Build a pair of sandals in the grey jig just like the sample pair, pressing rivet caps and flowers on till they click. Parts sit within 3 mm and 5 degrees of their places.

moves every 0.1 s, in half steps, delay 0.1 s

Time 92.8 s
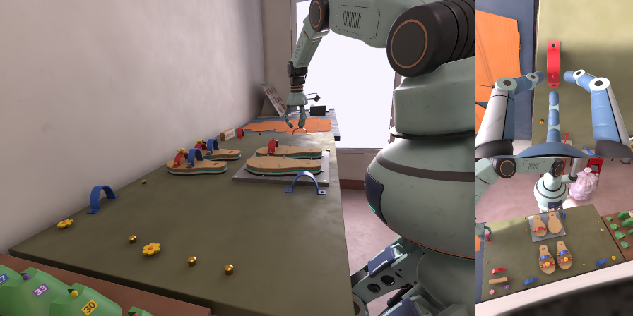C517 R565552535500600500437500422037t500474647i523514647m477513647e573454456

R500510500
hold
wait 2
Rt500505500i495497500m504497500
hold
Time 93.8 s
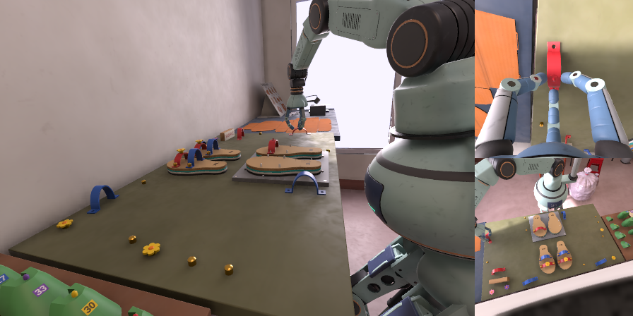C517 R565553535500600500437500422026t500479647i519511647m482510647e573454456

hold
hold
R500494500i498498499
R499486498500498500500
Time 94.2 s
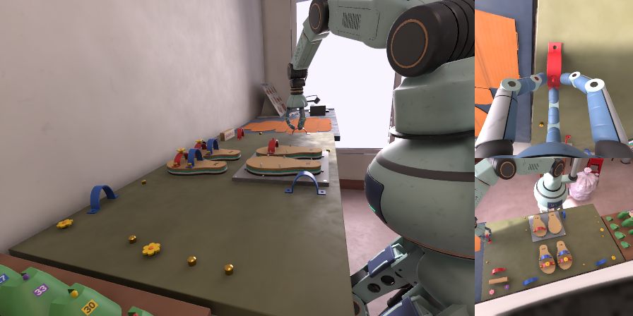C517 R565553535500600500437500422022t500480646i517510646m485509645e573454456

R495480487500496500500
R490476472500492500500
R479474450500484500500
R468472426500476500500
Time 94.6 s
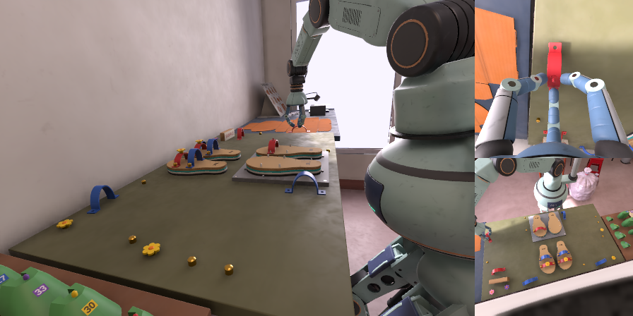C517 R563549530500600501441500419022t500480646i517511646m485509645e571445452

R461470405500468500500
R455470393498464501500
R453470387497464499500
R454472389497464499500
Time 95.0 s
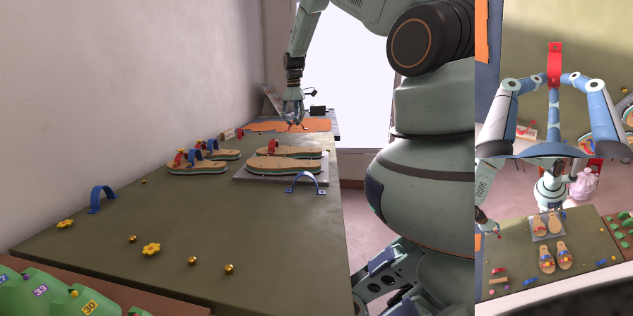C517 R554542509500600501463501407022t500480646i517511646m485509645e565427438

R453472387498464501500
R453472387498464501500
R454474389497464499500t500503499i499497499
R454476391497464499500
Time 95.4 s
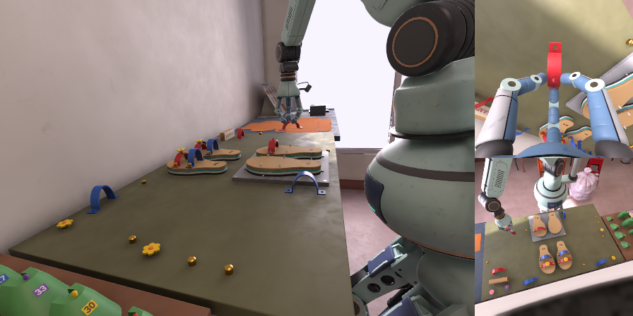C517 R544536484500600501489501401022t500480646i517511646m485509645e561414421

R454478389498462501500
R453480387498462501500
R453486387498464501500
R454490389498464501500
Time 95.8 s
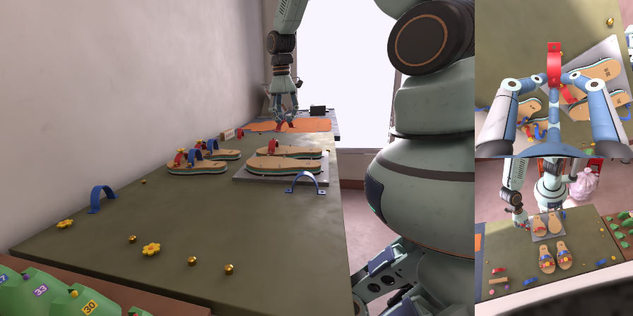C517 R536532462500600501514501401022t500480646i518510646m485509645e560407408

R451494388498464501500
R452500390498464501500
R452510390498464501500
R452518392498466501500
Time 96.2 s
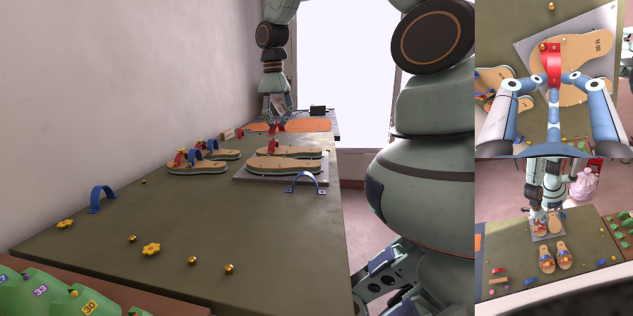C517 R524531434500600501544501410022t500480646i518510646m485509645e560401392

R458526402498468501500
R462534414498472501500
R473536439498480501500
R483530463498490501500
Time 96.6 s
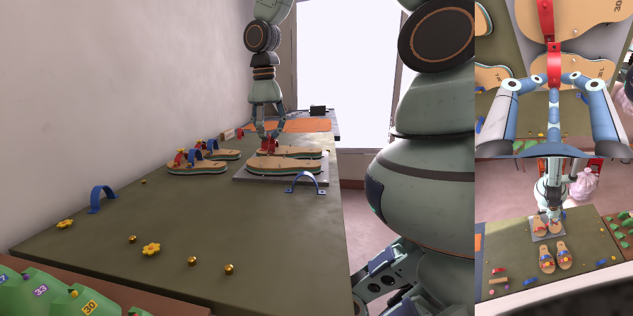C517 R517536416500600501562501421022t500480646i518510646m485509645e556402388

R490518484498496501500
R496506495
hold
hold
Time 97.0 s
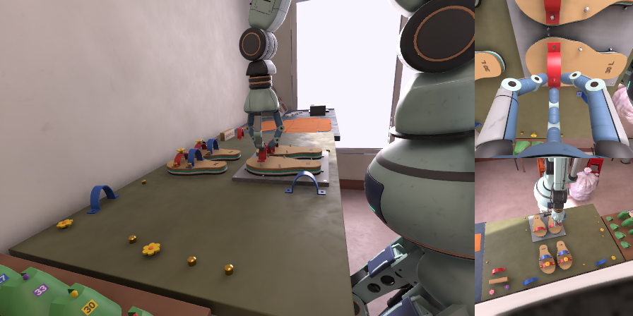C517 R515541411500600500566500425022t500480646i518510646m485509645e553403389

R499502504501502502500
R499504509501502504500
R500504506
R501506502
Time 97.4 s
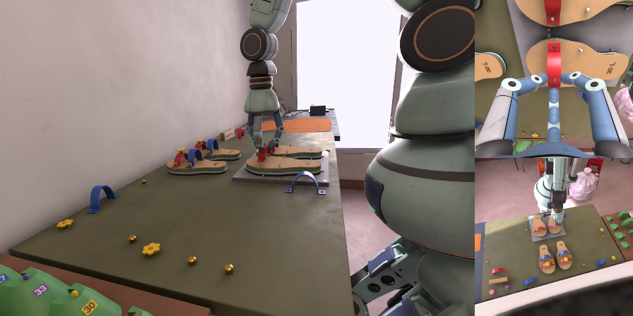C517 R515541412498600500565501424022t500480646i518510646m485509645e553404389

R500508500
R500508500
R500508500
R500510500
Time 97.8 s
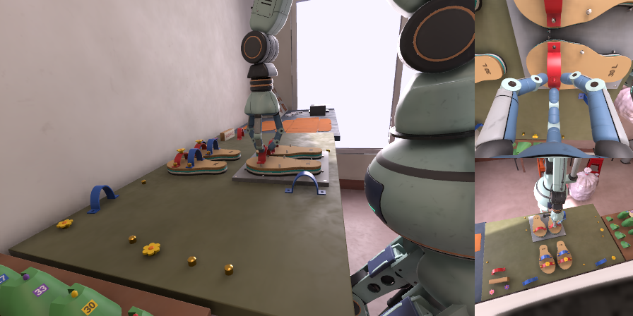C517 R515543412498600500565502424022t500481646i518510646m485509645e551404390

R500510500
R500510500
hold
hold
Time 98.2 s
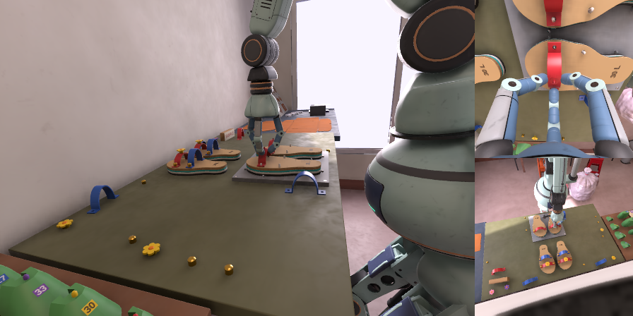C517 R515544412498600500565502424022t500481646i517511646m485509645e550405391

hold
hold
Rt500501500i499498500
R500496500t500501500i499500500
R500492500t500499500i501501500m499500500
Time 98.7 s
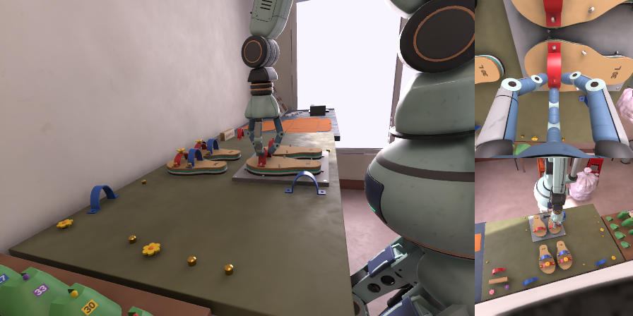C517 R515545412498600500565502424023t500480646i518511647m485509645e550405391

R500486500
R500480500
R500478500
R500486500
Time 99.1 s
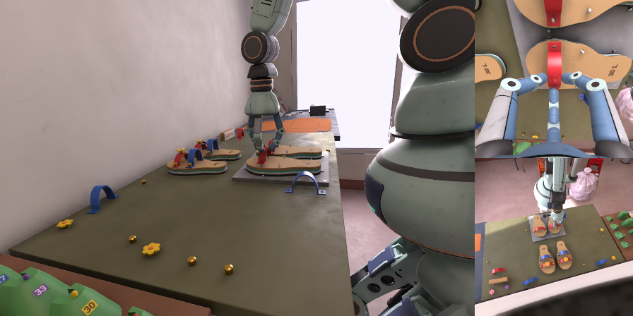C517 R515541412498600500565502424025t500479646i519512646m484509645e553403389

hold
hold
hold
R492500490t500502499i497497499
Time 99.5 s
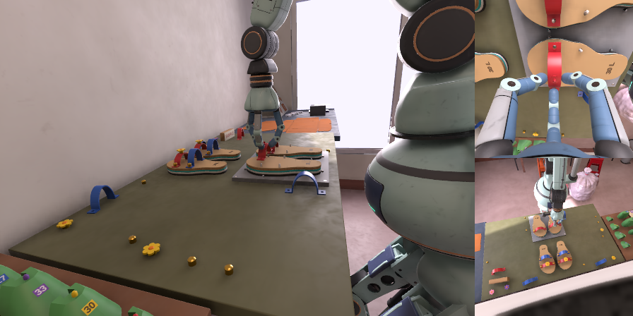C517 R515540412498600500565502424025t500479646i519512646m484509645e554403389

R482500479500498500500t500506498i492494497m505497498
R466504461500496500500t500502500i498498499m500500501
R449508443500494500500t500505498i495496497m504498498
R436510429500494500500t500508496i492493495m506497497
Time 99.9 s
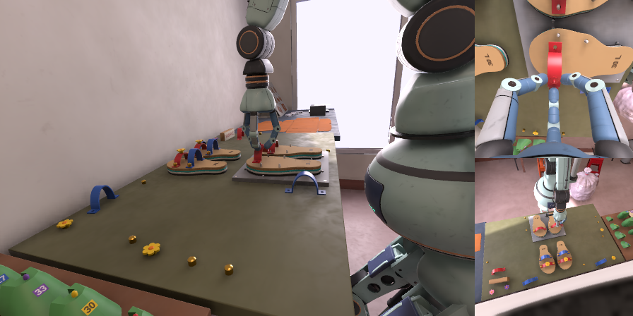C517 R509541405498600501567502426021t500480646i517511646m486508645e550404386

R428514419500492500500t500505497i495495497m504498498
R427516415500492500500t500504498i496494498m501499500
R427518415498492501500t500504499m499501501
R427518415498492501500t500505499i496493498m500500501
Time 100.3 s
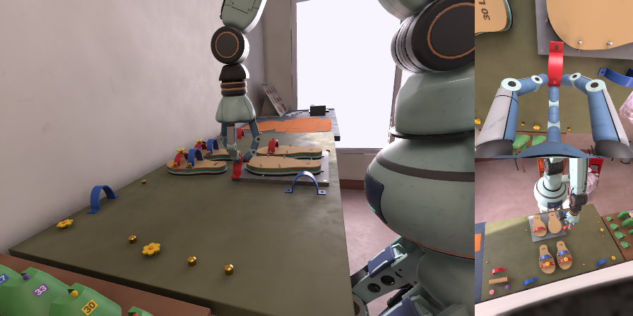C517 R493544388499600501571502430017t500482645i516512645m489506643e540409380

R427520417498492501500m501500500
R427520417498492501500t500504498i497494498m500500501
R427520415498492501500t500503499i499495499m498501501
R427520415498492501500t500502499i500496499m496502501
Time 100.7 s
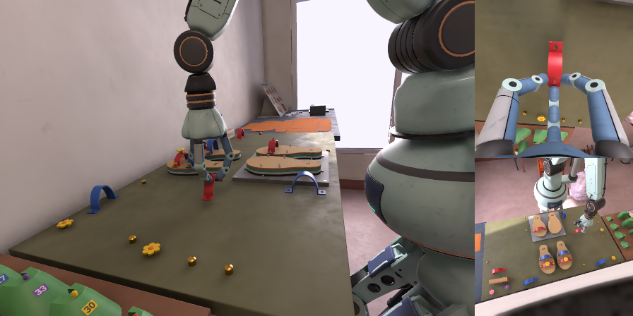C517 R477548370499600501575501434018t500481646i516511646m489506644e528417372

R425520416500492500500t500501500i500497500m496502502
R427520417500492500500i500498500m496502502
R430518418498492501500t500501500m497502501
R435516427498492501500i499499499
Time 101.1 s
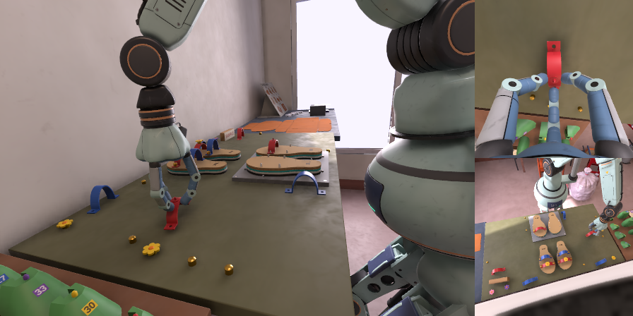C517 R461552351500600501579501439022t500481646i518511647m485508646e518429363

R445514438498494501500t500501499
R459512455498496501500
R476510474i500499500
R490506489499498503500t500502500i497497499m502499500
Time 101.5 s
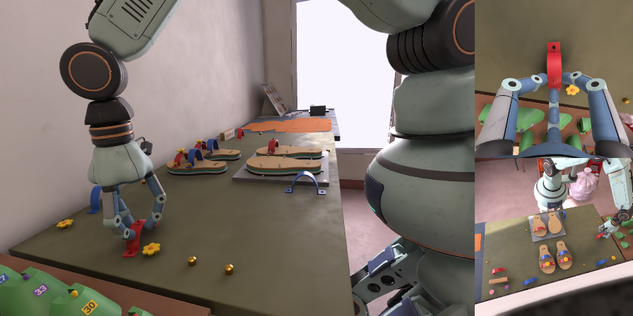C517 R450555339501600501582500442024t500481646i518511646m484509646e513437357

Rt500503499i495497498m504498499
Rm502499499
Ri497499499m502499499
Rt500501500
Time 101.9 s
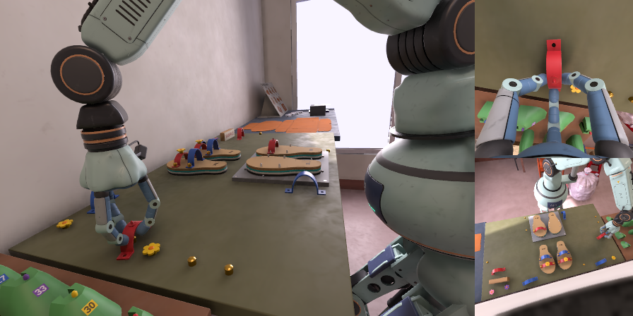C517 R450555338500600500582500443020t500482646i516509645m485509645e513437357

R500500500i500499500m501500500
Rt500498500i502501500m499501500
Rt500496500i504502500m497502500
Rt500494500i505503500m495503500
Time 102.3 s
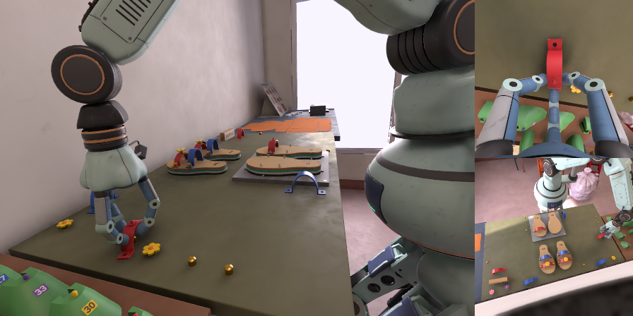C517 R450555338500600500582500443021t500481646i517510646m485509645e513437357

Rt500494501i505503501m494503501
hold
Rt500497500m497502501
Rm498501501
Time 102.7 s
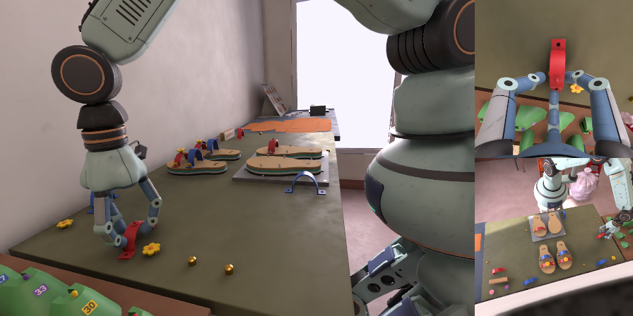C517 R450555338500600500582500443033t500475646i522512646m479512646e513437357

R501496502500498500500t500499500
R501490504500496500500
R504490505499494498500
R503494503499494498500
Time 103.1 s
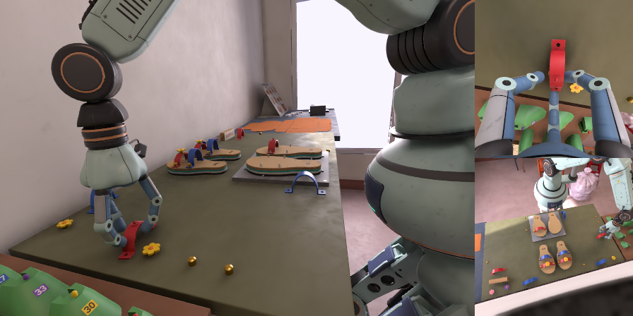C517 R450554338500600500583500444036t500474646i523513646m478513647e514436357

R501498502500496500500
hold
hold
R503500501500506500500t500505500i496498500m504498500
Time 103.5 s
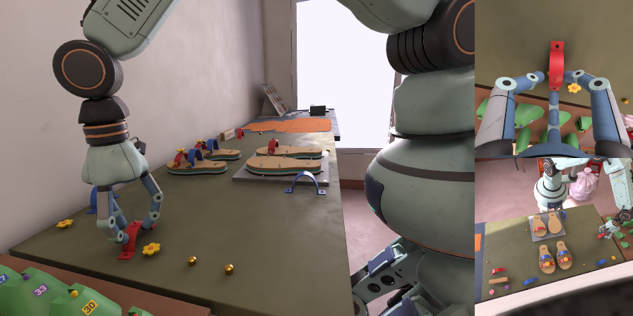C517 R450554339500600500584500447036t500474646i523513646m478513647e514436358

R504498501500510500500
R504498501t500505500i496498500m504497500
R502500499500502500500t500501499i498499499m502499499
Rt500503499i496498498m504498498
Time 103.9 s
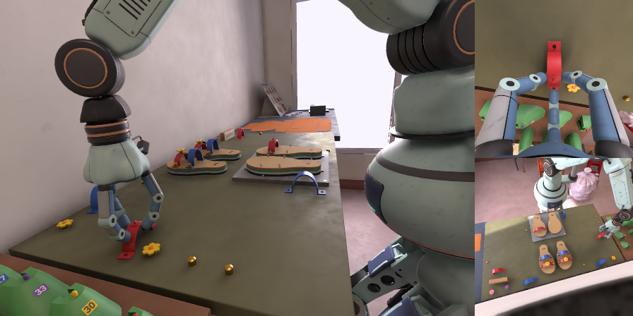C517 R451553339500600500582500443028t500478646i519511647m481511647e514435358

Rt500501499i498499499m502499499
Rt500503499i497498499m503498499
Rt500502500
hold
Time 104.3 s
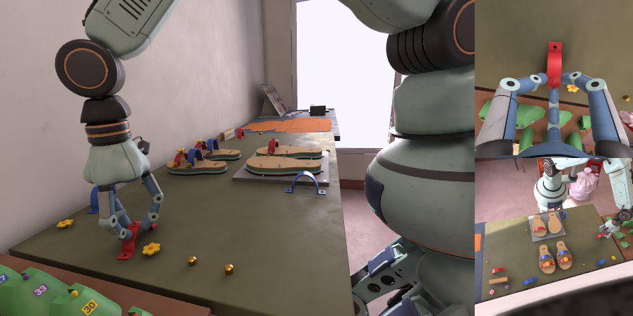C517 R451553339500600500582500443024t500479646i518511646m484509645e514435358

hold
R500492500
R501484502t500502499
R508480510
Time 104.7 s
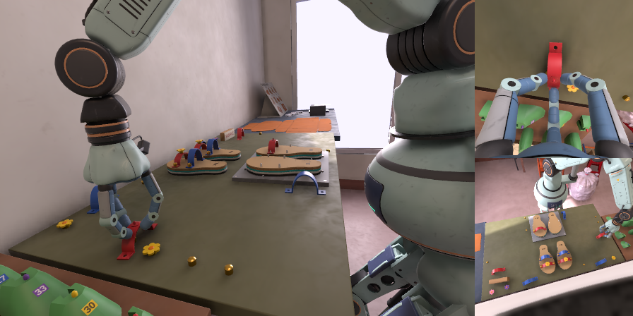C517 R451552339500600500582500443022t500480646i517511646m485508645e515434358

R520482523500502500500
R538482544500506500500
R556482563502506499500
R570482580502506499500
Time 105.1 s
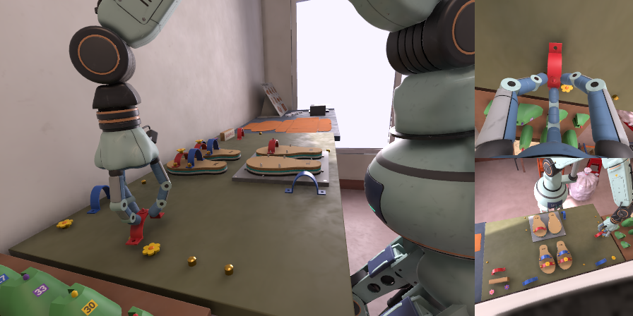C517 R457548346500600500580500440022t500480646i517511646m485508645e520426363

R579482589500508500500
R582484592499510498500
R583486594501510497500
R580486593502508499500
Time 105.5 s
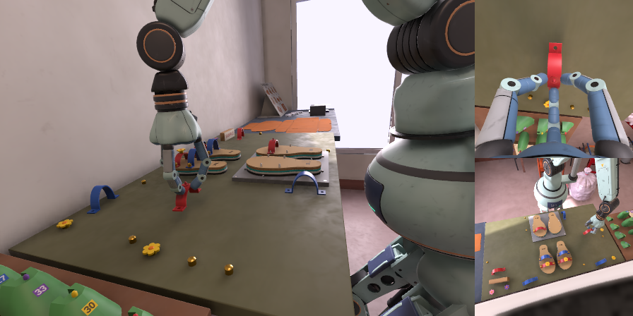C517 R475545366500600500576500435022t500480646i517511646m485508645e531415373

R582486592502508499500i499497499
R582488592501508497500
R581490595499508498500
R581492595500510500500
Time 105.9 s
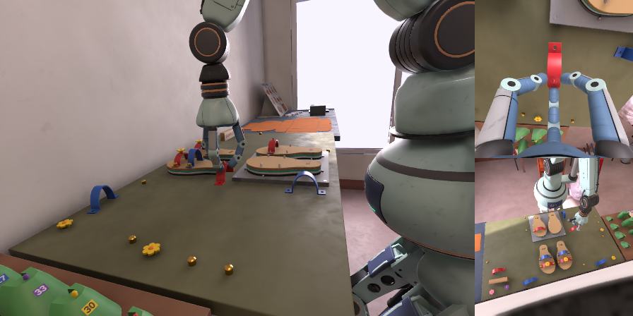C517 R493542386500600500572500431022t500480646i517510646m485508645e543407381

R580492593502510499500
R573494585501508497500
R563496572501506497500
R545498552
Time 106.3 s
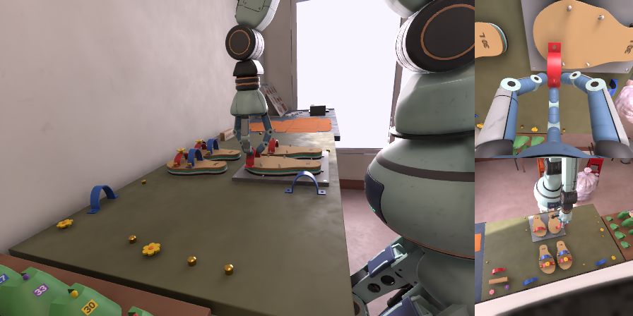C517 R510540405500600499567500426022t500480646i518510646m485508645e552404387

R526500531502502499500
R512500515
hold
hold
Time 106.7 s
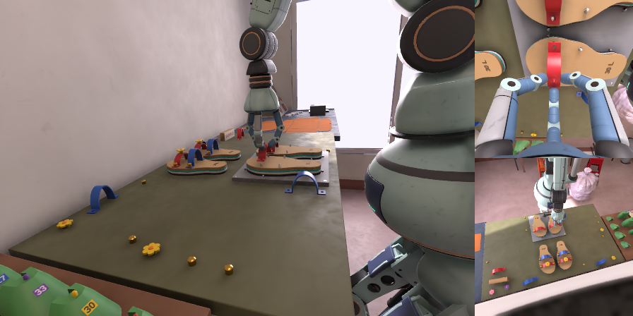C517 R515540411500600500566500425022t500480646i518510646m485508645e553403389

hold
R499506503
R499510504
R499510504
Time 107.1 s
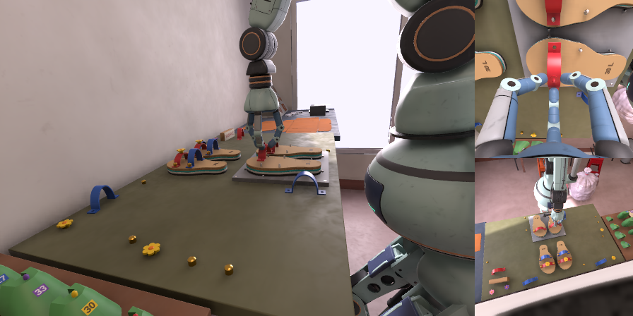C517 R515541412500600500566500425022t500480646i518510646m485508645e552404389

R500510500
R500510500501500502500
R500510500
R500508500
